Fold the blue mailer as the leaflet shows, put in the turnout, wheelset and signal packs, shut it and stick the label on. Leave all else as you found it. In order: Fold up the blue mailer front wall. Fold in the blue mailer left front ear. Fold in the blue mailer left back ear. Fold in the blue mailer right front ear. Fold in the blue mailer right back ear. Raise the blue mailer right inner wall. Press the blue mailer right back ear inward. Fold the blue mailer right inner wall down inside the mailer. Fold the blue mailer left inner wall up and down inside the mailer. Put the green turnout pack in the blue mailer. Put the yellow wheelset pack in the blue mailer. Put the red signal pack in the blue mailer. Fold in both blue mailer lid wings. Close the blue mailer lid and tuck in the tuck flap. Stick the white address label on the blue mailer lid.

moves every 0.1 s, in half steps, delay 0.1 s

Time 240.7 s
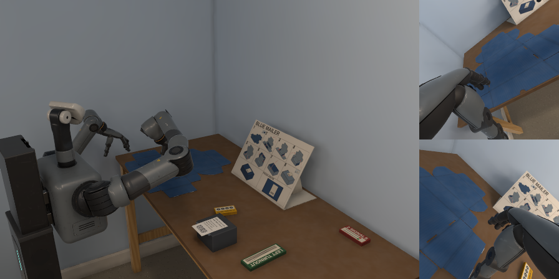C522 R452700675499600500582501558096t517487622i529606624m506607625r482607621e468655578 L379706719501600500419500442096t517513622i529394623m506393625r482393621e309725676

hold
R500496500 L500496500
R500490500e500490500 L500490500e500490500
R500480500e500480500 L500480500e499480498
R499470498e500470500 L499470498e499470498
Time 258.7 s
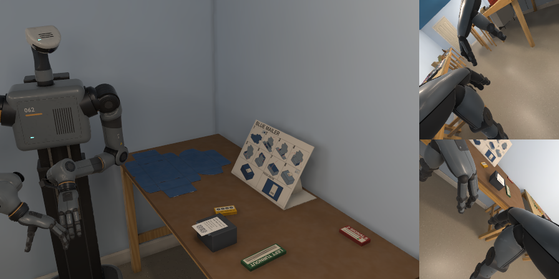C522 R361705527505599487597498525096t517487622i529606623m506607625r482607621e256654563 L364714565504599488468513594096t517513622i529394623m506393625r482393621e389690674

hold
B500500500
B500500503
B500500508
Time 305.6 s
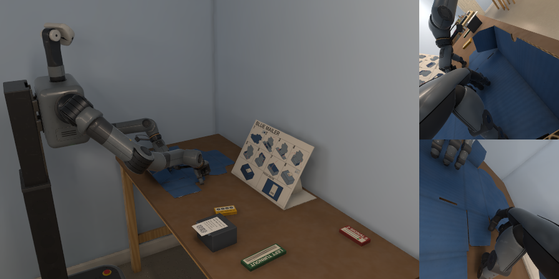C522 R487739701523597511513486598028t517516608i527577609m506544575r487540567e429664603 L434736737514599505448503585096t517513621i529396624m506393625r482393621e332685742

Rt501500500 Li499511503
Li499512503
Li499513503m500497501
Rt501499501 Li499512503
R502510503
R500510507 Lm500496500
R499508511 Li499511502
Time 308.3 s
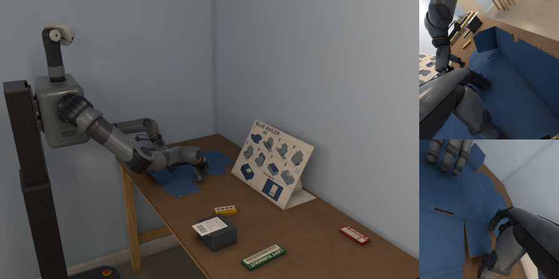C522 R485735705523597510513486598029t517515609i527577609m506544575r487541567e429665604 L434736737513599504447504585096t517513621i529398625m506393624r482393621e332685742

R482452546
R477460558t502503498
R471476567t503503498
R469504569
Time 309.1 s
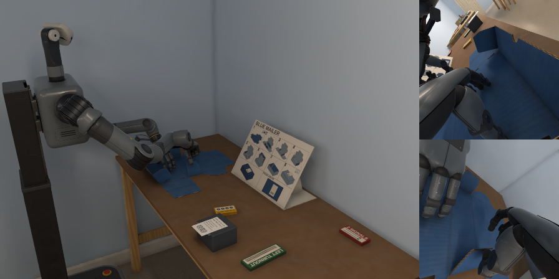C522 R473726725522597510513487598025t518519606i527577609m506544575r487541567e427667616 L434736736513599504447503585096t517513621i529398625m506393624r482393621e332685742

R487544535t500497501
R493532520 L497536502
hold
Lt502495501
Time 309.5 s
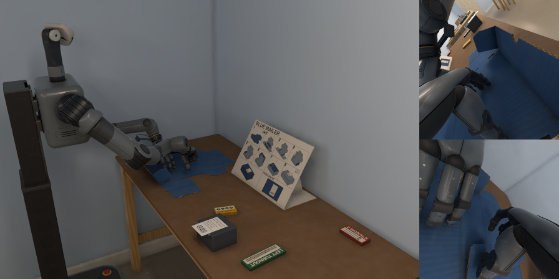C522 R470734732522597510513486598029t519515608i527577609m506544575r487541567e424670624 L434736737512599504447503585096t517512621i529398624m506393624r482393621e332685742

Rt499499500
R507506502
R505506504
Rt499500500
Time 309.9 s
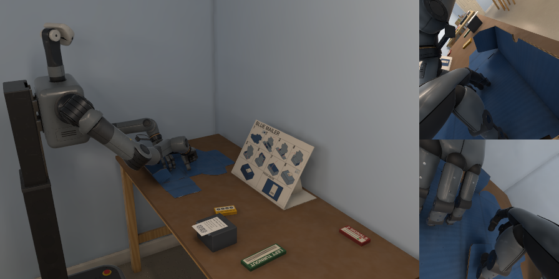C522 R470734732523597511513486598029t518515608i527577609m506544575r487541567e423670624 L434736737513599504447503585096t517513621i529398624m506393624r482393621e332685742

L497536502
hold
Rt500501500
hold
hold
hold
Lt501495501
hold
hold
hold
hold
hold
Rt500501500
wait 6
Rt500499500
R509498498
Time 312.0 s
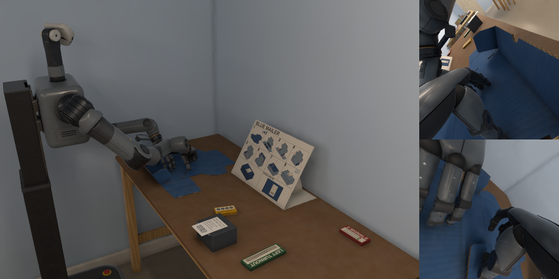C522 R470734732523597511513486598028t517516608i527577609m506544575r487541567e423670624 L434736737513599504447503585096t517513621i529398624m506393624r482393621e332685742

R523478477
R536462455
R541468436
R537474436
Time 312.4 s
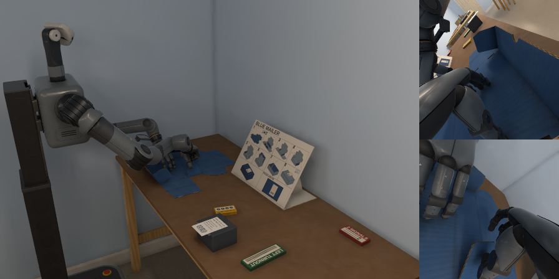C522 R474729727523597511513486598029t517515608i527577609m506544575r487540567e426669618 L434736737512599504447503585096t517513621i529398624m506393624r482393621e332685742

R524460452
R511450461
R505470441500500500500
R507496417502500499500
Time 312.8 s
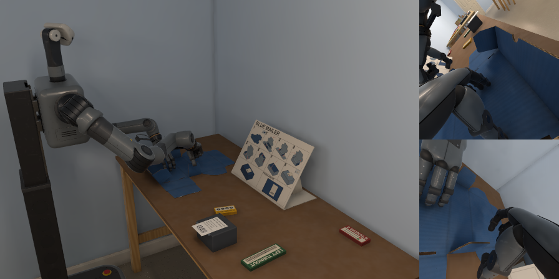C522 R478719715523597511513486598029t517515608i527577609m506544575r487540567e429664606 L434736736512599504447503585096t517513621i529398624m506393624r482393621e332685742

R505512405
R501520406500500500500
R495532411500500500500
R488542416
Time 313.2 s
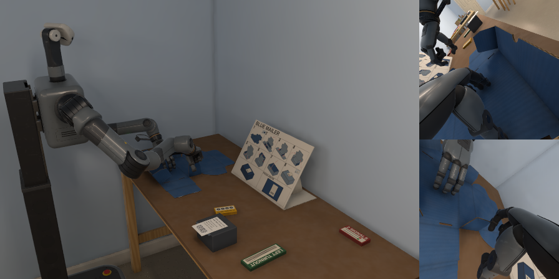C522 R478719695525596512513484598029t517515608i527577609m506544575r487540567e426662588 L434736736513599504447503585096t517513621i529398624m506393624r482393621e332685742

R487544417
R488550421
R487568437
R487576457
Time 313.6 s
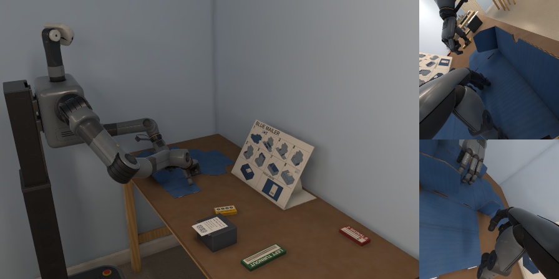C522 R475728677525596512513484598029t517515608i527577609m506544575r487540567e419659574 L434736736513599504447503585096t517513621i529398624m506393624r482393621e332685742

R495560481
R502536496
R504518502
hold
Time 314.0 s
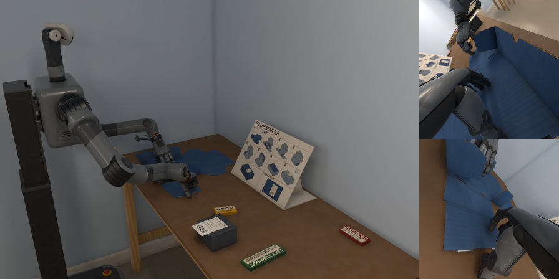C522 R473739671525596512513484598029t517515608i527577609m506544575r487540567e416661572 L434736736513599504447503585096t517513621i529398624m506393624r482393621e332685742

Rt501500500
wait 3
R504510505
R503508508
R502506509t502499501
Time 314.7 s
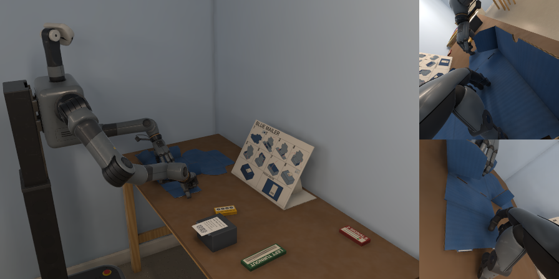C522 R472739671525596512513485598028t516516607i527577609m506544575r487540567e416661573 L434736736513599504447503585096t517513621i529398624m506393624r482393621e332685742

R500506513
R501506514
R499508516
R499508516
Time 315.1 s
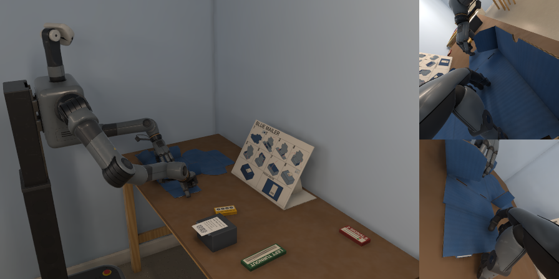C522 R472739672525596512513484598029t517515608i527577609m506544575r487540567e415662573 L434736736513599504447503585096t517513621i529398624m506393624r482393621e332685742

R498508514t501500500
R506506501
Rt502501500
Rt502501500
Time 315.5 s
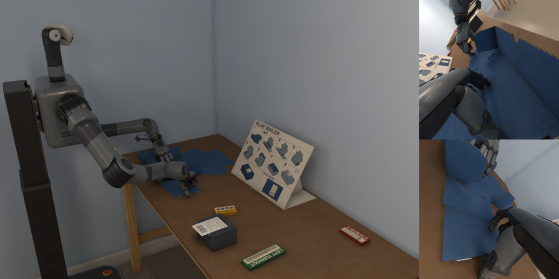C522 R472739673525596512513484598029t518515608i527577609m506544575r487540567e415663574 L434736736513599504447503585096t517513621i529398624m506393624r482393621e332685742

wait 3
R502508506
R500506507
R500494507
R500478510t501500500
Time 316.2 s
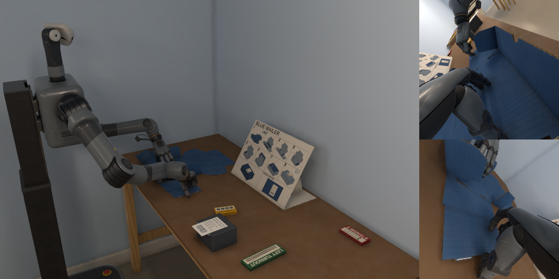C522 R472739673525596512513484598028t517516608i527577609m506544575r487540567e415663574 L434736736513599504447503585096t517513621i529398624m506393624r482393621e332685742

R498464514
R494456522t501501499
R488452534
R482452549t502502499
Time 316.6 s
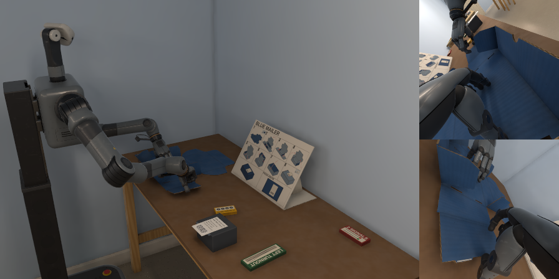C522 R471732674525596512513485598030t516514609i527577609m506544575r487540567e416661572 L434736736513599504447503585096t517513621i529398624m506393624r482393621e332685742

R476460561
R473472566
R471498570t503503499
R473520563
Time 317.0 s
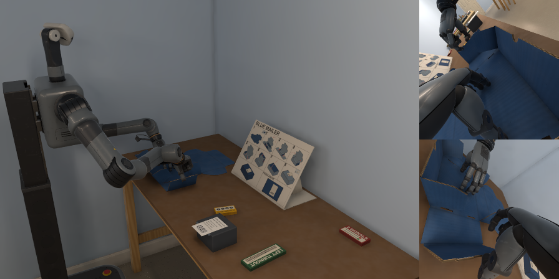C522 R465722684525596512513485598029t516515608i527577609m506544575r487540567e416663576 L434736736513599504447503585096t517513621i529398625m506393624r482393621e332685742

R484518542
Rt502500500
hold
hold
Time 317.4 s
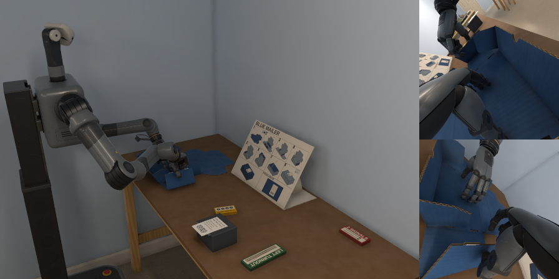C522 R461724693525596512513485598027t518517607i527577609m506544575r487540567e415669582 L434736736512599504447503585096t517513621i529398624m506393624r482393621e332685742

Rt501499500
R506504501498496501500t499500500i499495500
R506506498495490504500
R506506495494484505500i499495500
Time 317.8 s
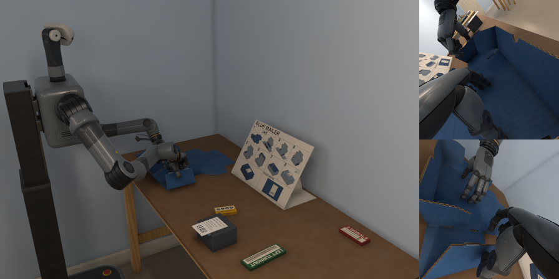C522 R461724692524596512512485598027t518516607i527576609m506544575r487540567e415668581 L434736736513599504447503585096t517513621i529398624m506393624r482393621e332685742

R506508495494484505500i500495500
R508508494494484505500i500495500
R508506494492482506500i499495500
R506506495492482506500i499495500
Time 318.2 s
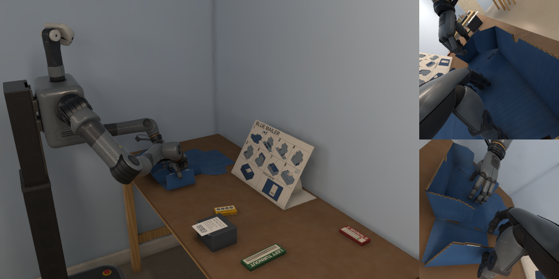C522 R461725691520597510501489599024t517516607i526569609m506544575r487540567e421662581 L434736736513599504447503585096t517513621i529398624m506393624r482393621e332685742

R506506495492484506500i499495500
R506506495494484505500i499495500
R506506495495482506500i499495500
R506506495493482508500i499495500
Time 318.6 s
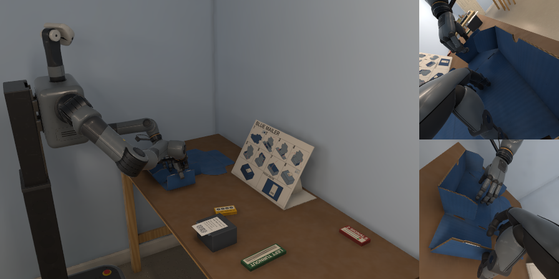C522 R461725689516598508488494599021t517516607i525563609m506544575r487540567e427656582 L434736736513599504447503585096t517513621i529398624m506393624r482393621e332685742

R506506495492482506500i499495500
R506506495492484506500i499495500
R506506495494484505500i499495499
R505506496494482505500i499495499
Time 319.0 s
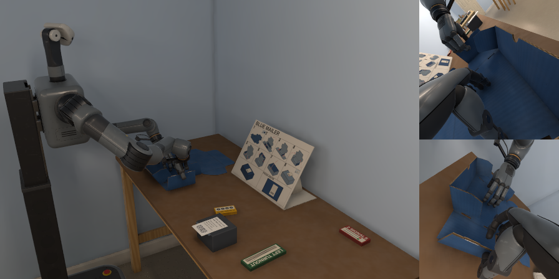C522 R461726687511599505475498597017t517516607i525557609m506544575r487540567e431652584 L434736736513599504447503585096t517513621i529398624m506393624r482393621e332685742

R506508495492482506500i500495500
R508506497492482506500t500504500i500498499m500500499r500500499
R506506495492484506500t501509499i500495496m500500497r500500497
R506504498495488504500t501514497i499491492
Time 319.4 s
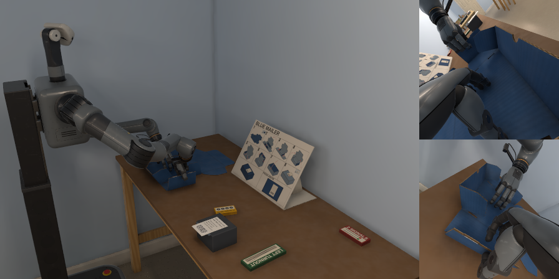C522 R461726685508600501462502593014t517517607i524552609m506544575r487541567e433651588 L434736736513599504447503585096t517513621i529398624m506393624r482393621e332685742

R506504501497494502500t501513496i499491493m500500497r500500497
Rt500511497i499490496m500500497r500500497
Rt500511497i499491497m500500497r500500497
Rt501510496i499489495m500500497r500500497
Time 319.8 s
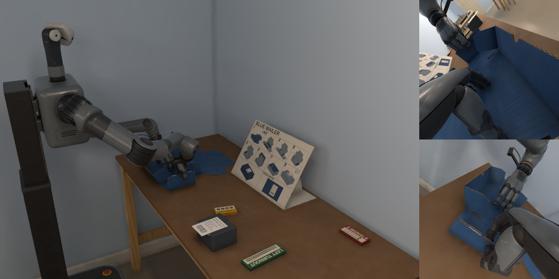C522 R461726685506600499457503590000t518530606i524546604m506544571r487541563e434650589 L434736736513599504447503585096t517513621i529398624m506393624r482393621e332685742

Rt501514494i499488492m500500497r500500497
Rt501514493m500500497
R506498501501498502500m500500497r500501497
R507482500507498502500
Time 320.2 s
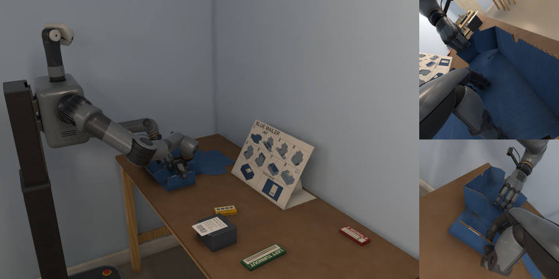C522 R461726685506600499458503590000t518530608i524545606m506544567r487541559e434650589 L434736736513599504447503585096t517513621i529398624m506393624r482393621e332685742

R506468501512500506500m500501498
R503458508514500509500i499488490m500501498r500501499
R498454517512498506500
R492456526
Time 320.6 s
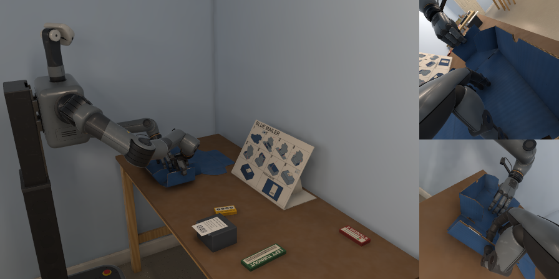C522 R461720685502600508458494590000t518530608i524545606m506545564r487542557e434649586 L434736736512599504447503585096t517513621i529398624m506393624r482393621e332685742

R486460538496500498500
R484466548486500495500
R480474553480498493500e528482547
R480482556476498488500e529484558
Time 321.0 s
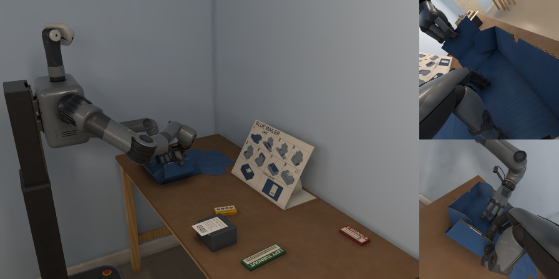C522 R457711692503600506458496590000t518530608i524545606m506545563r486542557e436647588 L434736736512599504447503585096t517513621i529398624m506393624r482393621e332685742

R480492556475500487500e524490565
R481500555475500487500e520494573
R481506555481498492500
R483514553490498497500
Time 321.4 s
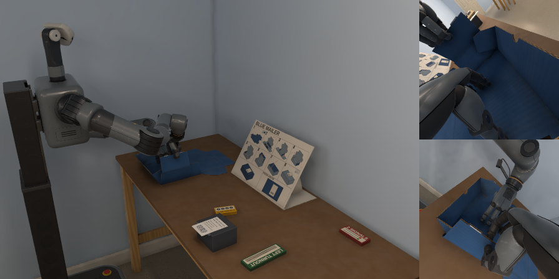C522 R452708702513598488458517589000t518531608i524546607m506545563r486542557e441644602 L434736736513599504447503585096t517513621i529398624m506393624r482393621e332685742

R487516543i499487488
R497514522
R506510508
hold
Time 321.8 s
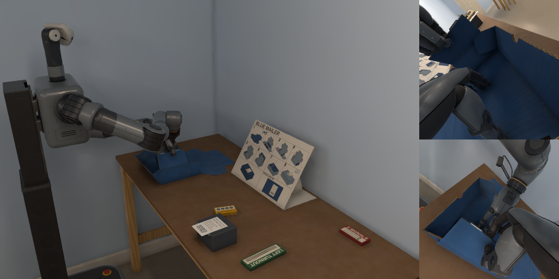C522 R447709710515597483459522588000t518531607i524547607m506545563r486542557e441645611 L434736736513599504447503585096t517513621i529398624m506393624r482393621e332685742

hold
R522504476t501509496i499489491
R535498450t500503499i499496497
R537496444508500507500t500499500i500500501
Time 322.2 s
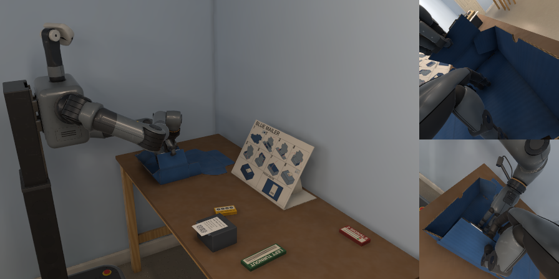C522 R448709708515597483458522588000t518531607i524546607m506545563r486542557e442645609 L434736736513599504447503585096t517513621i529398624m506393624r482393621e332685742

R534494452516500511500t500498500i500502501
R532484453520498513500t500498499i500503501
R532480460520498510500t500497500i500503501
R546490498510498497500t500495500i501507501m500500502r500499502
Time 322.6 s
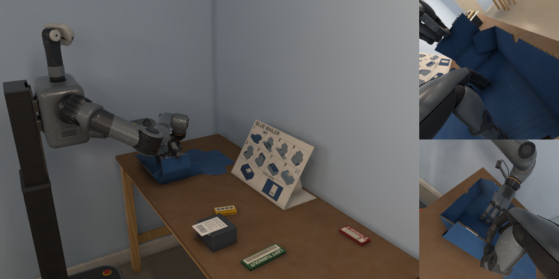C522 R455706697510599493457511590001t518529608i524548608m506545563r486542557e440643596 L434736736512599504447503585096t517513621i529398624m506393624r482393621e332685742

R562506538498496484500t500491501i502517501m500499505r500499505
R568518559490494477500i502517500m500498507r500498506
R565530561489494476500t499497500i501512500m500499507r500499506
R561540559491494474500t499502499m500500506r500499505e511502580
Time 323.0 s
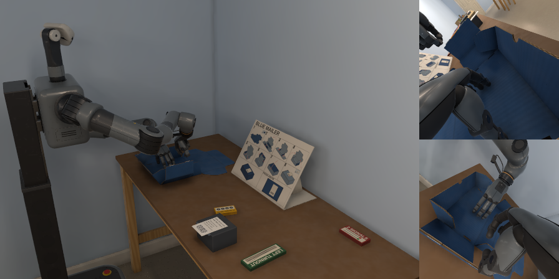C522 R466705702519598495456513589016t518520608i525562609m506544568r487541561e441643601 L434736736513599504447503585096t517512621i529398625m506393624r482393621e332685742

R558548556491494474500t500504499m500501504r500500504
R546562548492494473500t500505500
R531570534495494474500m500500501
R517550519498496484500m500500501
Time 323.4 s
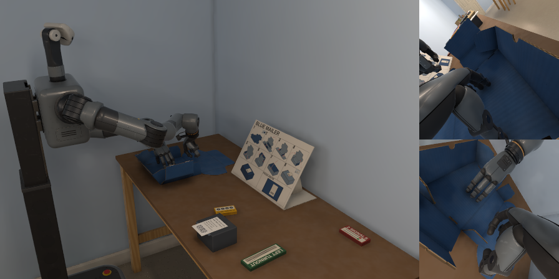C522 R477715713537592490456527585016t517523607i526567609m506544574r487540566e442645618 L434736736512599504447503585096t517512621i529398625m506393624r482393621e332685742

hold
hold
hold
hold
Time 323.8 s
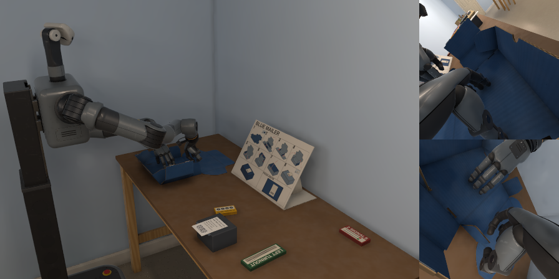C522 R479720715544589490456531585013t517526608i526567609m506544575r487540566e441647621 L434736736513599504447503585096t517512621i529398625m506393624r482393621e332685742

R504524509499500498500t500503500i500496500
R507540515t500504500i500495500
R509546516
R514542512t500503500i500495500
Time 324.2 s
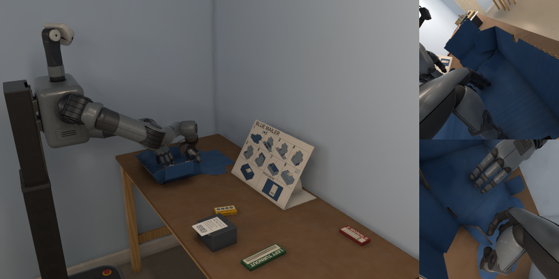C522 R479724716544589490456531584010t517528608i526564609m506544575r487540566e440649623 L434736736513599504447503585096t517512621i529398625m506393624r482393621e332685742

R510528507i500495500
R506512505t500502500i500495500
Rt500502500i500495500
R505504504t500503500i500495500
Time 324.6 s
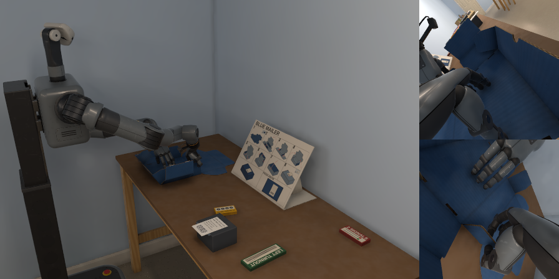C522 R480729718545589490457531584004t517531608i525558609m506544575r487540566e438651626 L434736736512599504447503585096t517512621i529398625m506393624r482393621e332685742

R505504506t500504500i500495500
Rt500504500i500495500
Rt500502499i500498499
R504504502t501507496i500493495m500500498r500500498
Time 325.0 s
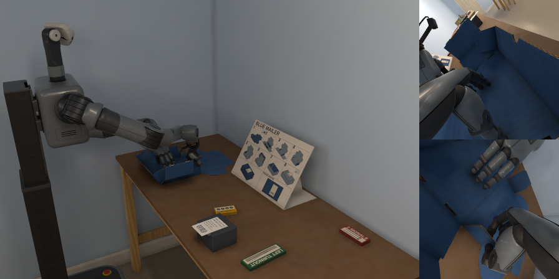C522 R480729718545589490457531584000t517533608i525554610m506544575r487540566e438651627 L434736736512599504447503585096t517512621i529398625m506393624r482393621e332685742

R499500498t502513493i499488491m500500497r500500497
R492494496t502514492i499486490
R484490489t502515493i499485490m500500497r500500497
R479488486i499484489m500500497r500500497
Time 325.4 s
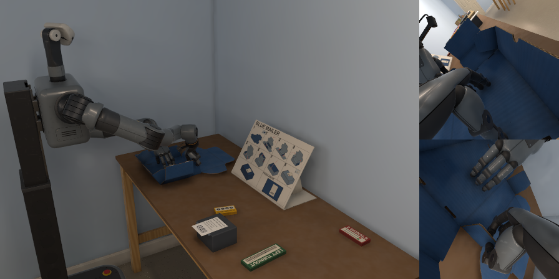C522 R478728718545589490457531585000t518536607i525554609m506544572r487540564e438651625 L434736736512599504447503585096t517512621i529398625m506393624r482393621e332685742

R471490482t501513494m500500497
R466492478m500500497r500500497
R461498475
R458504474m500500497r500501497 L496534505
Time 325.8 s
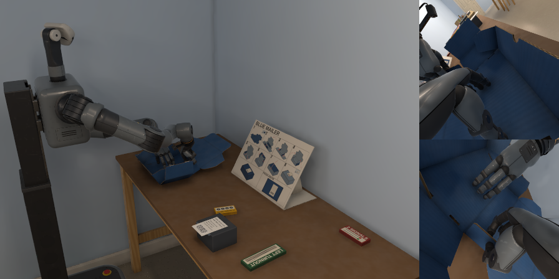C522 R473724715545589491457530585000t518537607i525554610m506544569r487540561e439650618 L434736736512599504447503585096t517512621i529398625m506393624r482393621e332685742

R456514476e500500470
R457520477495498504500m500500497r500501498e498504474
R462528476e493510478
R464532480 Lt502495501
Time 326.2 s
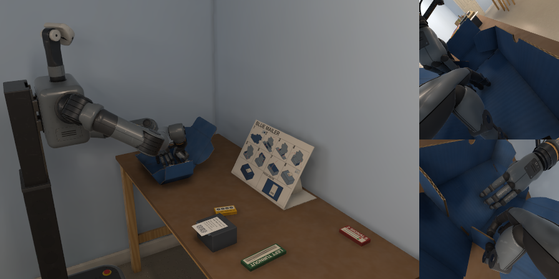C522 R464724710545589491457530585000t517536607i525554610m506544566r487541558e439651611 L434736736512599504447503585096t517512621i529398625m506393624r482393621e332685742

R471536482i499484488m500501498r500501499
R476536485
R483534491
R485532494
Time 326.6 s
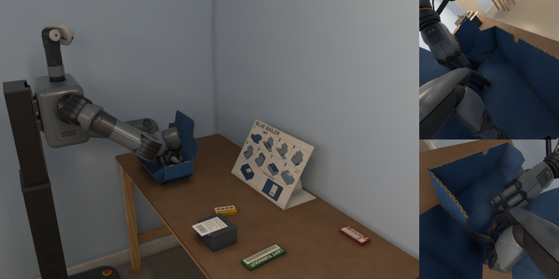C522 R458728706545589491457530585000t518535607i524553610m506545563r486542557e437654607 L434736736512599504447503585096t517512621i529398625m506393624r482393621e332685742

R490524497
R497518500
hold
hold
